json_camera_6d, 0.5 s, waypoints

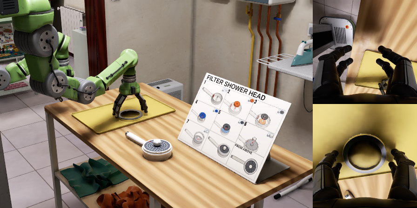R -122 35 1970, 0 93 37, 90 -16 40, 126, tips 18 -71 147, 18 71 147, -18 71 146, -18 -72 147. L -422 -40 1973, 0 93 38, 63 -29 72, 62, tips 19 39 147, 18 -39 146, -18 -39 147, -18 39 147. Base. Camera 806, 0 -93 -38
{"right": {"position": [-0.122, 0.035, 1.970], "rotation": [-0.429, -0.334, 0.839, 0.903, -0.157, 0.399], "gripper": 0.126, "thumb": [0.018, -0.071, 0.147], "index": [0.018, 0.071, 0.147], "middle": [-0.018, 0.071, 0.146], "ring": [-0.018, -0.072, 0.147]}, "left": {"position": [-0.422, -0.040, 1.973], "rotation": [-0.774, -0.235, 0.588, 0.633, -0.295, 0.716], "gripper": 0.062, "thumb": [0.019, 0.039, 0.147], "index": [0.018, -0.039, 0.146], "middle": [-0.018, -0.039, 0.147], "ring": [-0.018, 0.039, 0.147]}, "base": [0.000, 0.000, 0.000]}

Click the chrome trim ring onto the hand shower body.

{"right": {"position": [-0.121, 0.047, 1.974], "rotation": [-0.428, -0.335, 0.839, 0.904, -0.159, 0.398], "gripper": 0.122, "thumb": [0.018, -0.068, 0.147], "index": [0.018, 0.069, 0.147], "middle": [-0.018, 0.068, 0.146], "ring": [-0.018, -0.068, 0.147]}, "left": {"position": [-0.422, -0.040, 1.973], "rotation": [-0.774, -0.236, 0.588, 0.633, -0.294, 0.716], "gripper": 0.062, "thumb": [0.019, 0.039, 0.147], "index": [0.018, -0.040, 0.147], "middle": [-0.018, -0.039, 0.147], "ring": [-0.018, 0.039, 0.147]}, "base": [0.000, 0.000, 0.000]}
